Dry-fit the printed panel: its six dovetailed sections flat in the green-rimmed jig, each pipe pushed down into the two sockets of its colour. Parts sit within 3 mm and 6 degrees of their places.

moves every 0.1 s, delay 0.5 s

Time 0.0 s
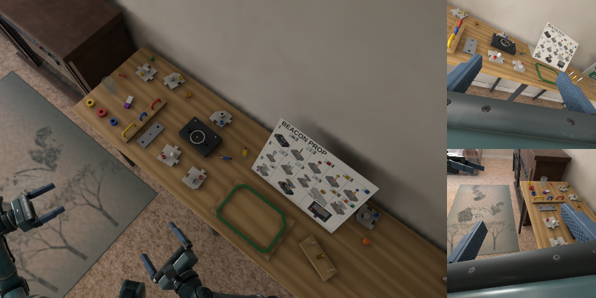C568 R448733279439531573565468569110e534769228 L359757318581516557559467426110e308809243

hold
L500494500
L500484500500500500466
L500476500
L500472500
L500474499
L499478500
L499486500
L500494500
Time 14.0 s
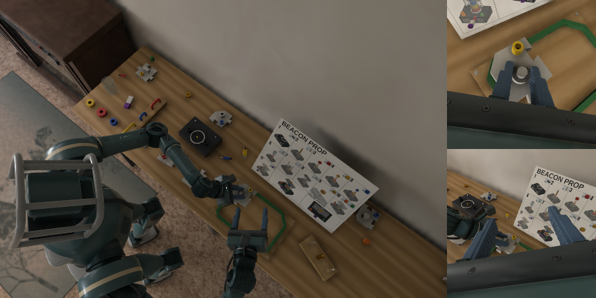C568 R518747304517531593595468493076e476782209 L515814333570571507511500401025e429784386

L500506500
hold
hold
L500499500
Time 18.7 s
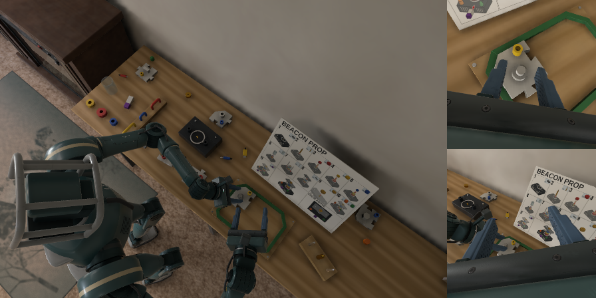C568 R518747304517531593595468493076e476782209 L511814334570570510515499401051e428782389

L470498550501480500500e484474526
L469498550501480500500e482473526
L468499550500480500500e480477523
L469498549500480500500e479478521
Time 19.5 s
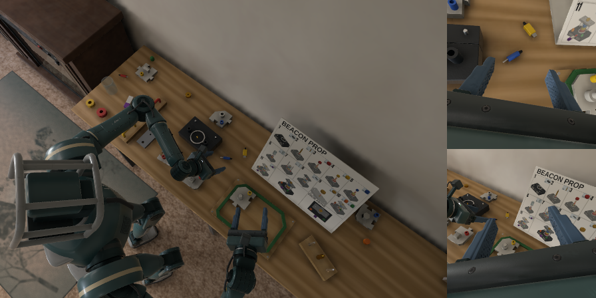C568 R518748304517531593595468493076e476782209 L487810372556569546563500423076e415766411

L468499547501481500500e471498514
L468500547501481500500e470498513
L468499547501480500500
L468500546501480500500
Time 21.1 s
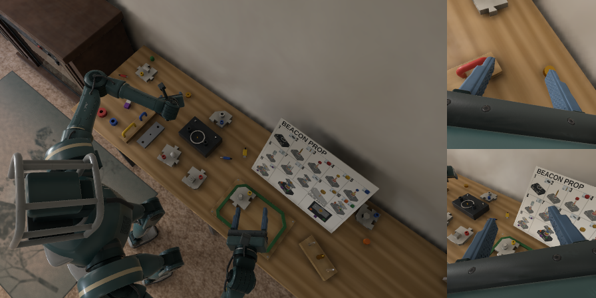C568 R518747304517531593595468493076e476782209 L433809452481566573597500525076e371757429

L469503542501481500500
L471505540501482500500
L473508536501483500500
L481514524500488500500
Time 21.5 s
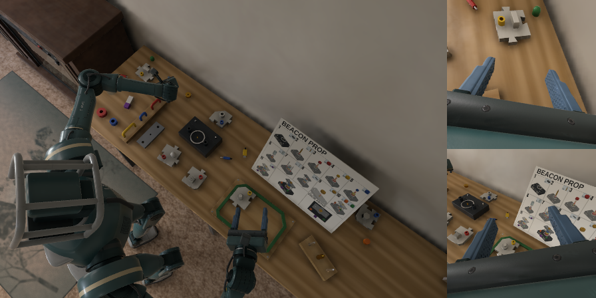C568 R518747304517531593595468493076e476782209 L420810471461565565586501551076e368756429

L490517512500494500500
L497512504501498500500
L500505500
hold
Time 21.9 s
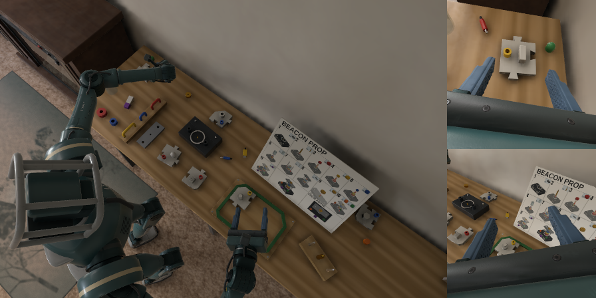C568 R518747304517531593595468493076e476782209 L406811488444564552568500573076e372758428

hold
L499502502500500500460
L497505503500501500460
L497506503499502500460
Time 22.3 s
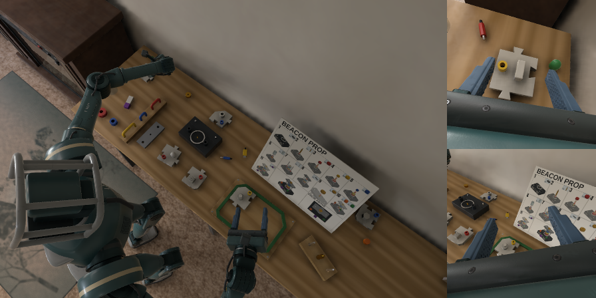C568 R518748304517531593595468493076e476782209 L402817493439564547561500579076e374760428

L497506503499502500462
L497506503
L497507502500501500500
L497508503
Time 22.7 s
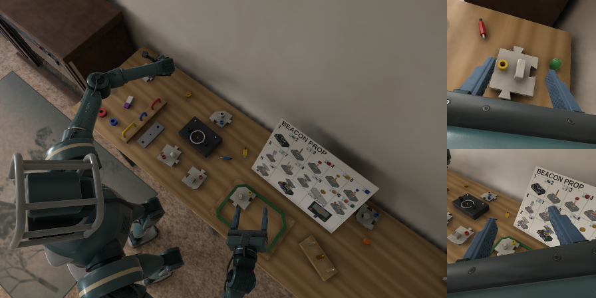C568 R518747304517531593595468493076e476782209 L402817494440564547562500579066e374761428

L496509503500501500500
L496511503
L497512502
hold
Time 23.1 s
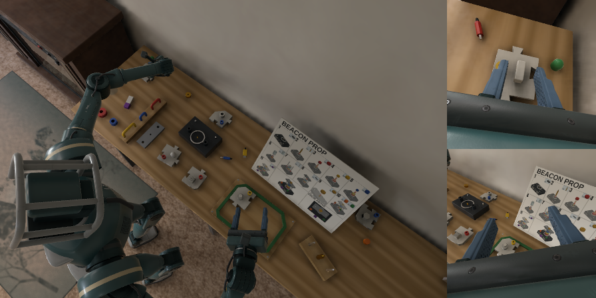C568 R518747304517531593595468493076e476782209 L400820495440564548563501577030e374761428

L500502501
hold
L500500500500500500476
hold
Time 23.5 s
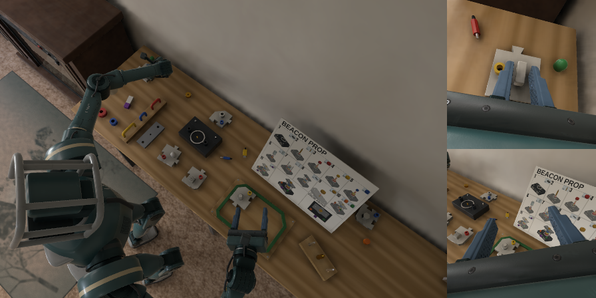C568 R518747304517531593595468493076e476782209 L399824496441564549564501577024e374763428

hold
hold
hold
hold
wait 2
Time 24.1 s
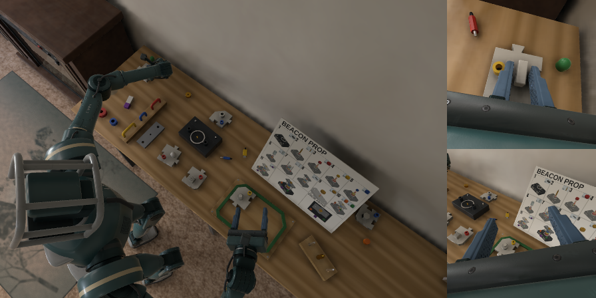C568 R518747304517531593595468493076e476782209 L398825496441564549564501577024e374763428

hold
hold
hold
hold
hold
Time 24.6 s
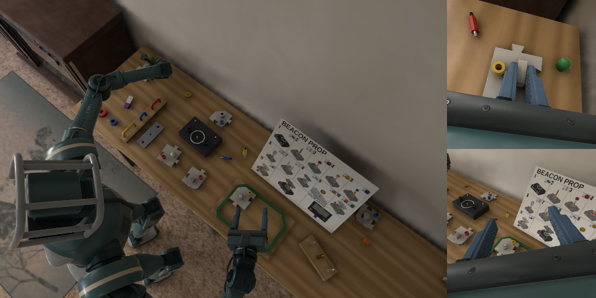C568 R518747304517531593595468493076e476782209 L398825496441564549564501577013e374763428

hold
L500501500
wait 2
L500489500
L500477500500501500500
L501468500500504500500
L504469496500508500500
L514475485500513500500
L524484473501517500500e483489501
L530491465501519501500
L531495464500519501500
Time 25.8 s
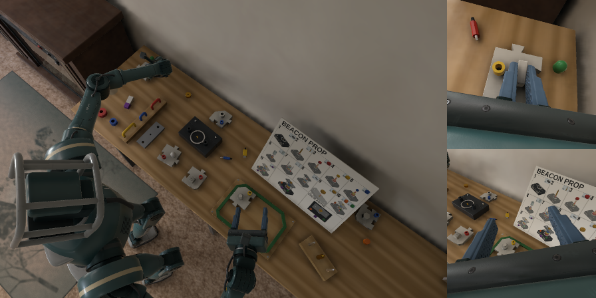C568 R518748304517531593595468493076e476782209 L399819496442564550565501576013e371760428

L531497464499520500500
L532497464500520500500
L531497464500520500500
L532497463500519500500
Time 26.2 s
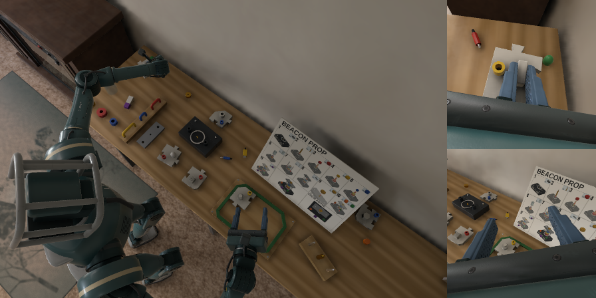C568 R518747304517531593595468493076e476782209 L406810488453564561579500561013e363756429

L531497463500519500500
L532496463500520500500
L533497462499520500500e509497501
L532497463500519500500
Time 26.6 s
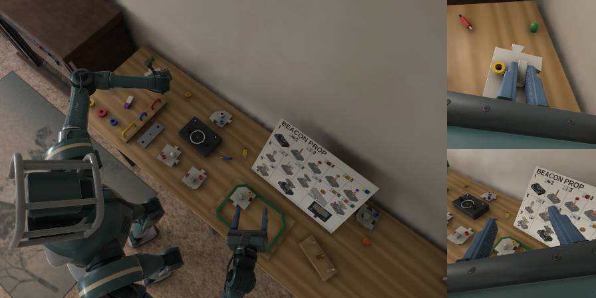C568 R518747304517531593595468493076e476782209 L419808473472564572593500536013e361756428

L532497462500519500500
L532497462500520500500
L532497462500520500500
L532498461500520500500
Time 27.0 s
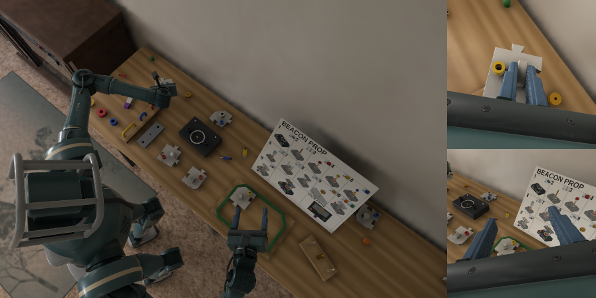C568 R518747304517531593595468493076e476782209 L433807457494564577600500507013e364756429

L531499461500520500500e518498499
L532499460500520500500
L532498460500520500500
L532499460500520500500
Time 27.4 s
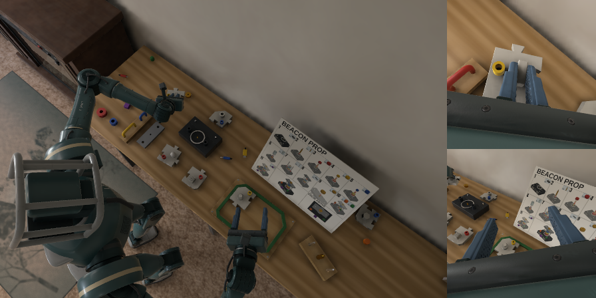C568 R518747304517531593595468493076e476782209 L446806441516564575598500479013e370756429

L531499460500520500500
L531499460500520500500e524498494
L531500460500519500500e523496495
L531500459500519500500
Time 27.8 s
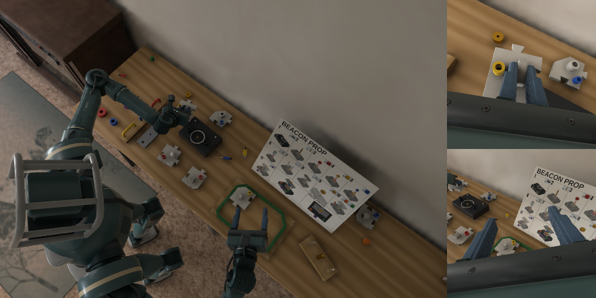C568 R518748304517531593595468493076e476782209 L459805424537564567588500452013e379756428

L530501458499520500500
L530501458499520500500
L530501459500520500500e522501491
L530501458500520500500e523499490
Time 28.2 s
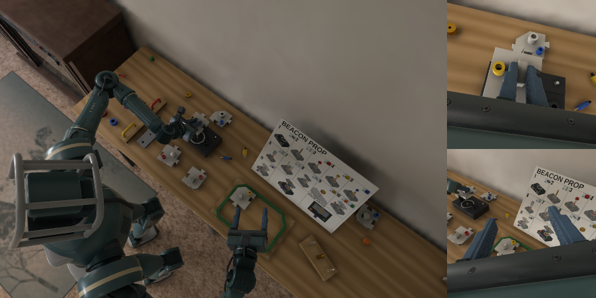C568 R518747304517531593595468493076e476782209 L473805407554564554570501429013e389756426

L530502458500520500500e523499489
L530502458500520500500e523500488
L529502458500520500500e523498487
L528503458500520500500e522500486
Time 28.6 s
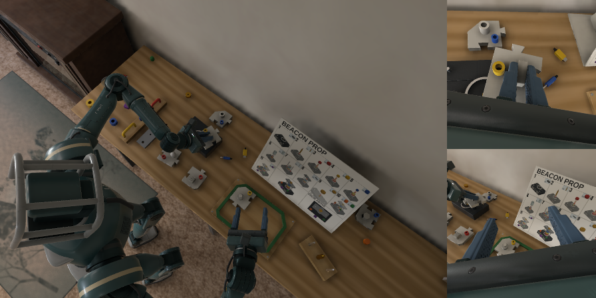C568 R518747304517531593595468493076e476782209 L485805389567565536547500412013e398756422

L528502458500520499500e523500484
L528502458499520500500e524498482
L528504458499520500500e524497481
L528502458500520500500
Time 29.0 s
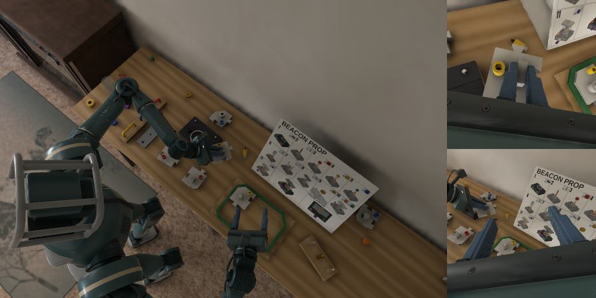C568 R518748304517531593595468493076e476782209 L498806371575565515520500402013e409756417

L527503457500520500500
L527502458500520500500e526492473
Re499500500 L526504459500520500500e526490469
L525504459500519500500
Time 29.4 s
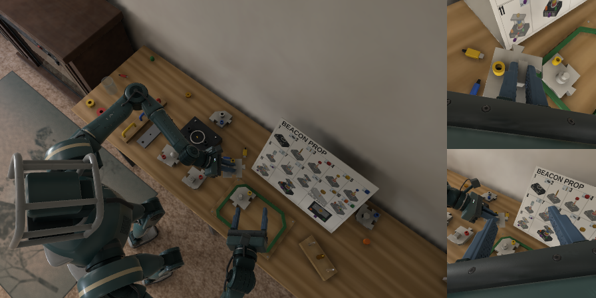C568 R518748304517531593595468493076e476782209 L510807353576565493491499400013e418755410

L525505459500519500500
L522507464500518500500
L514512477499514500500
L504517491499508500500
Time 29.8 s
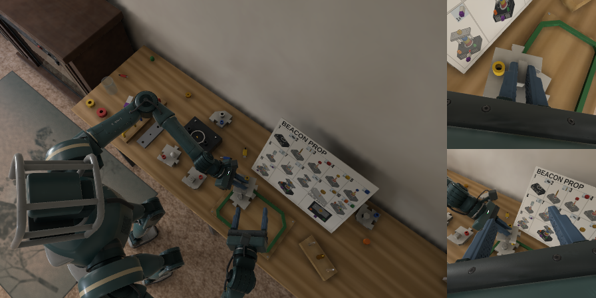C568 R518747304517531593595468493076e477782209 L521809335571564471463500407013e429752398

L500512499
hold
L500500500
hold
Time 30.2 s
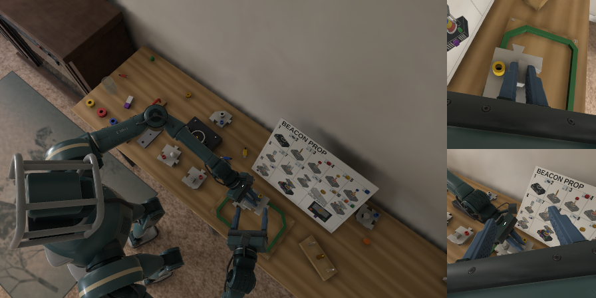C568 R518748304517531593595468493076e476782209 L531811319561564454440499420013e437758385

L500501500
L501504500501500500500
L501507500
L501508500501500500500
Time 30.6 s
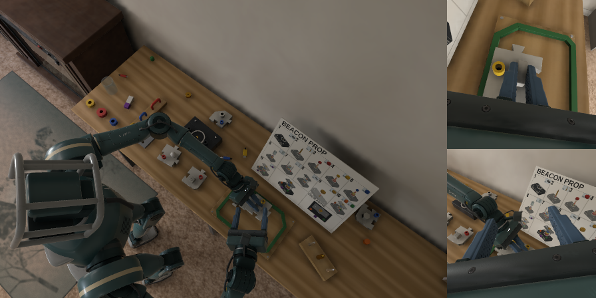C568 R518747304517531593595468493076e476782209 L532815318559564451437499423013e437761384

L501507501
L501505501
hold
hold
hold
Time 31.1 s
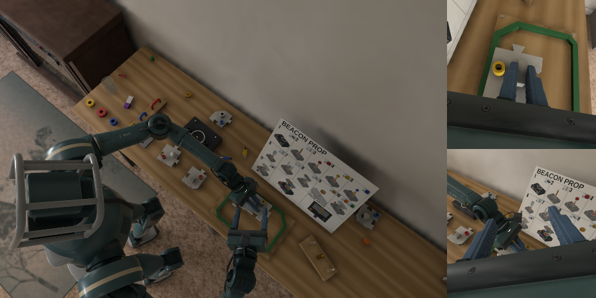C568 R518748304517531593595468493076e476782209 L532817318559564451437500423013e437762383

hold
L500500500500499499500
L500501500
L500503500
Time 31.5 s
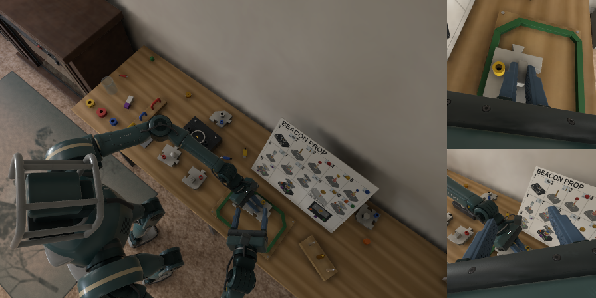C568 R518747304517531593595468493076e476782209 L532819319559564452437500423013e437763383

L500504500
L500504500
L500503500
L500503500
L500503500
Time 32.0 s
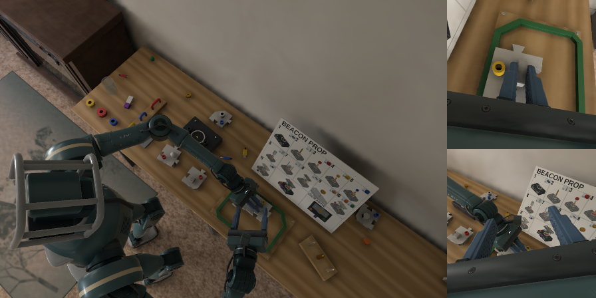C568 R518747304517531593595468493076e476782209 L532819319560564452437501422013e437763383

L500504500
L500505500
L500505500
L500503500
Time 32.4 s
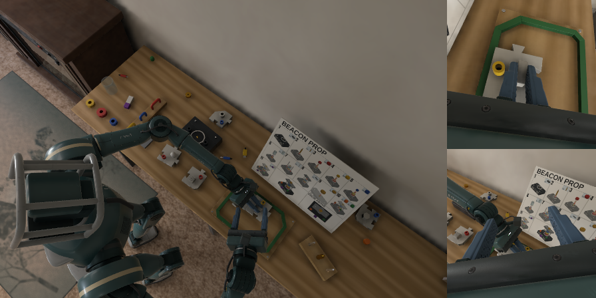C568 R518747304517531593595468493076e476782209 L532821319560564452437501422013e437764383

hold
L500501500
hold
hold
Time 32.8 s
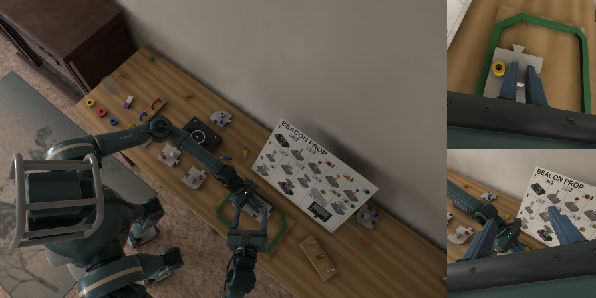C568 R518747304517531593595468493076e476782209 L532823319560564452437501422013e437766382

L500501500500500500510
L500501500500500500509
hold
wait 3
L500488500
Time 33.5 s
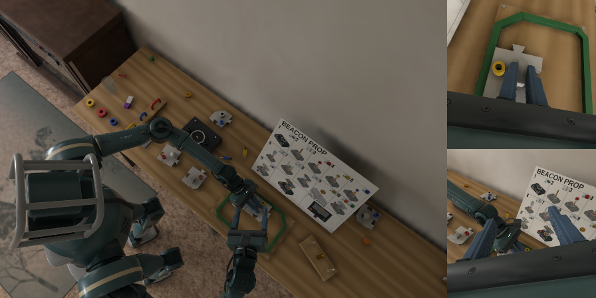C568 R518747304517531593595468493076e476782209 L532823319560564452437500422021e437766382

L499475499500500500540
L491466496501500500540
L481466492501500500540
L470474486500500500540
L463487483
L466498484
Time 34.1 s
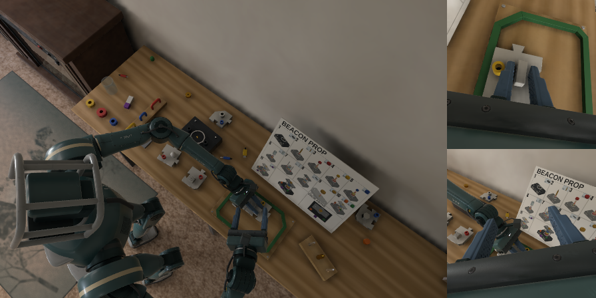C568 R518748304517531593595468493076e476782209 L532820319560564452437500422023e437763383

L476502489e497494505
L488503494e499500502
Le500499500
hold
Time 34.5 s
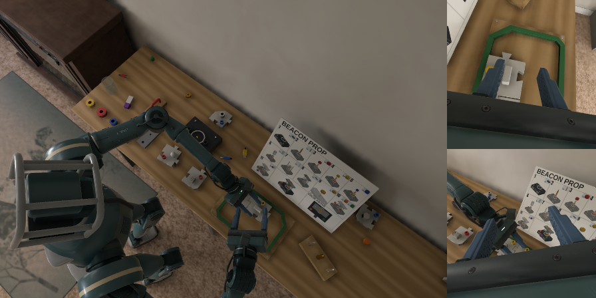C568 R518747304517531593595468493076e476782209 L523808314560564452437501422058e435749389

hold
hold
B500499501
B500496504
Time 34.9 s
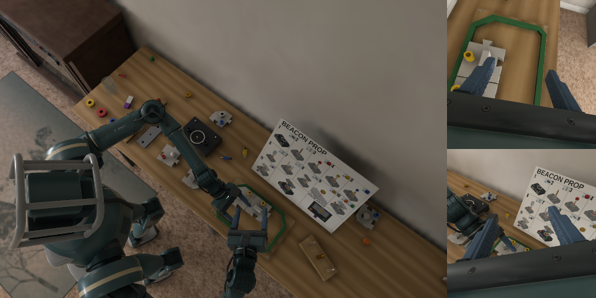C568 R518747304517531593595468493076e476782209 L514808310560564452437501422076e434748390

B501493507
B501490509
B501488512
B501485515
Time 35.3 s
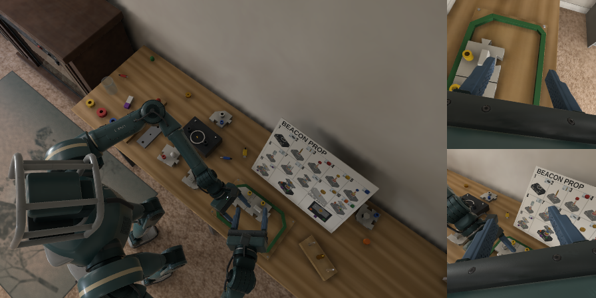C568 R518747304517531593595468493076e477782209 L514808310560564452437500422076e434748390

B501483517
B502480520
B502478522
B502475525
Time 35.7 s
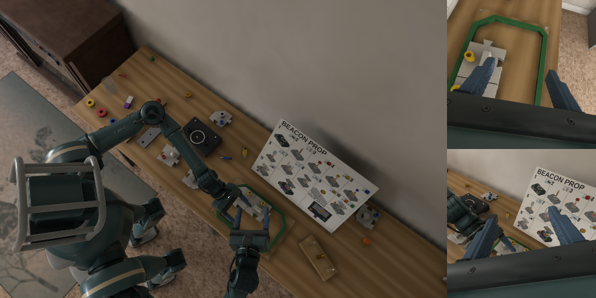C568 R520748305515531594595468496076e481782208 L516808310561564453439500421076e434748388

B502473526
B503471529
B503469531
B503467533
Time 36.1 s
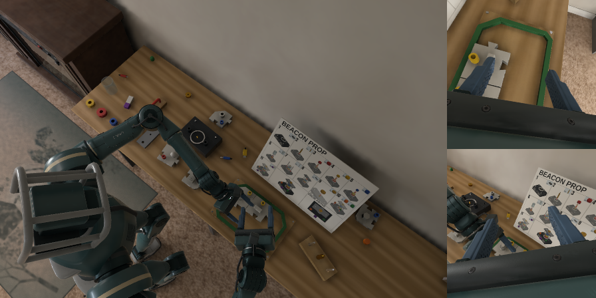C568 R523747306510531595595468501076e490782207 L519808311563564457444500417076e432748384

B503466534
B504465535
B504463537
B504462538
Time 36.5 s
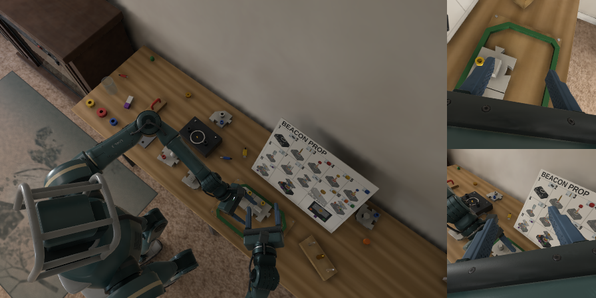C568 R528747307502531595594468509076e503782206 L523808312567564462451500413076e431748378

B504461539
B504460540
B504459540
B504459540
